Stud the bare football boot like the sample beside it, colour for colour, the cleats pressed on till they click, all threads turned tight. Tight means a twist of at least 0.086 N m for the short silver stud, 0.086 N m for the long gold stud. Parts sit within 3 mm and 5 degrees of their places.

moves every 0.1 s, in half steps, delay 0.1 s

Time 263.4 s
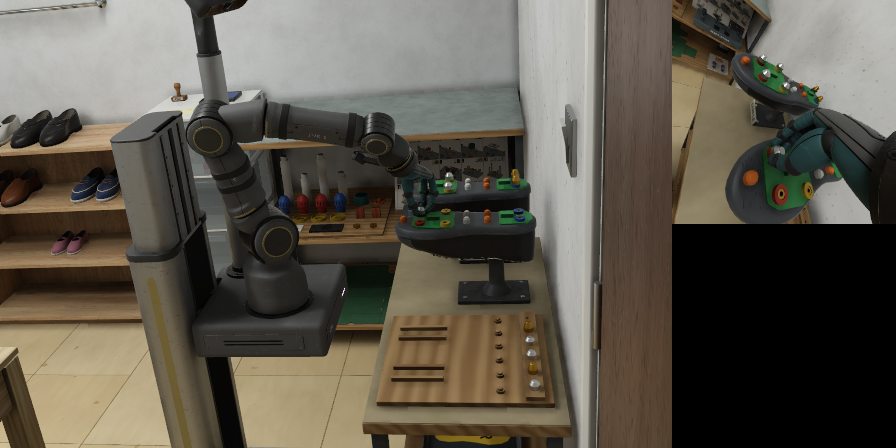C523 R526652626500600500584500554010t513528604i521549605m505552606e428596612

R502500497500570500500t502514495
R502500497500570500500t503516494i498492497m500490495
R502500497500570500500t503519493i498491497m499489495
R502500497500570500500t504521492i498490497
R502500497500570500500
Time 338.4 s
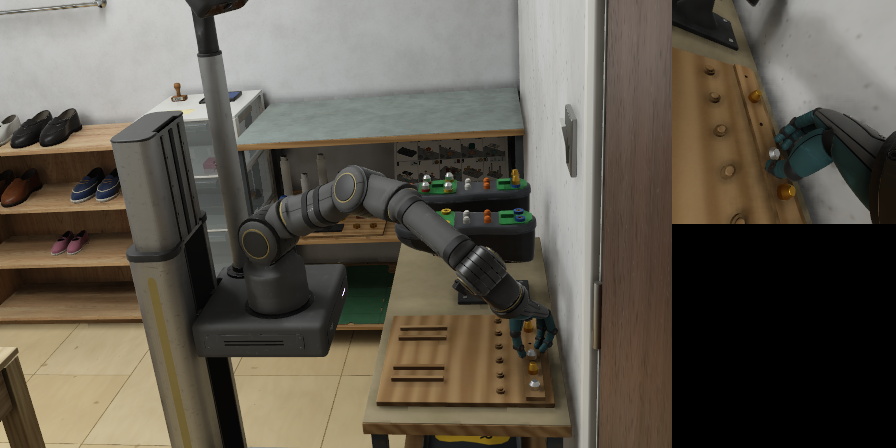C523 R565691546500600500590500544025t512520604i520558606m506558606e498628593

hold
hold
hold
Rt500504500i500494500m500494500
R500500500
Ri500494500m500494500
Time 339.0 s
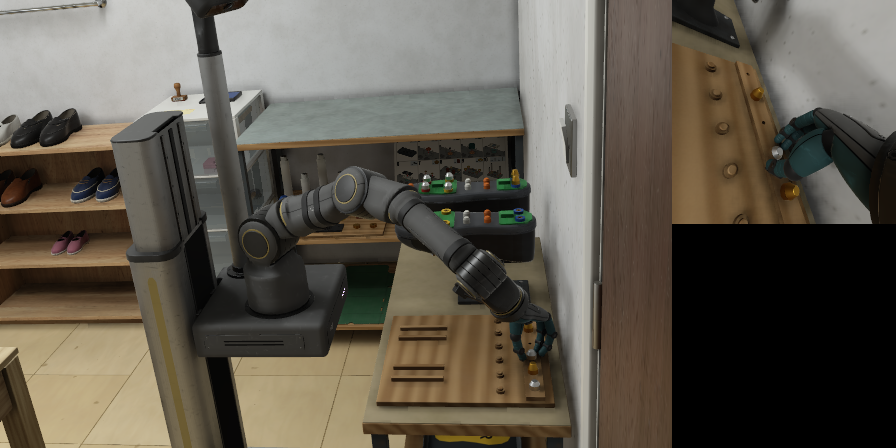C523 R565692546500600500590500544019t512523604i520554606m506554606e498629593

Rt500504500i500494499m500494499
Ri500494500m500494500
Rt500499500i500494500m500497500
Rt500502499i500499499m500499499
Rt501507498i499498498m500498498
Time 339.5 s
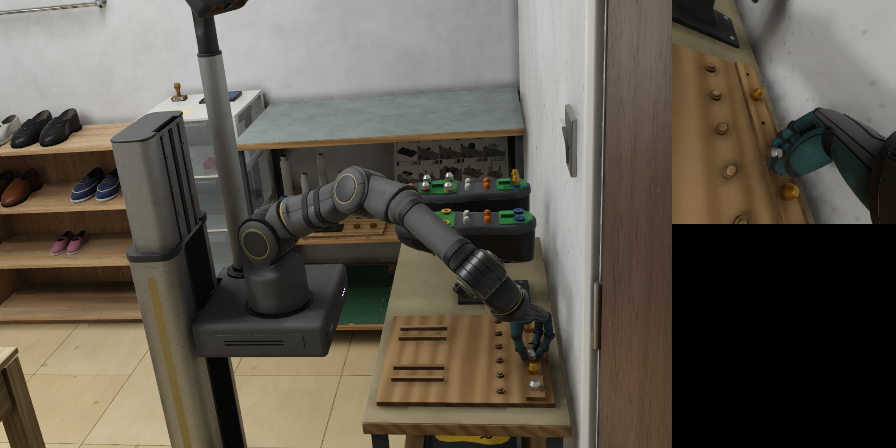C523 R565692546500600500590500544013t512523605i520549606m506549606e498629593

Rt501511497i499498498m499496498
Ri499497499
Ri499496499
Rm500496498
hold
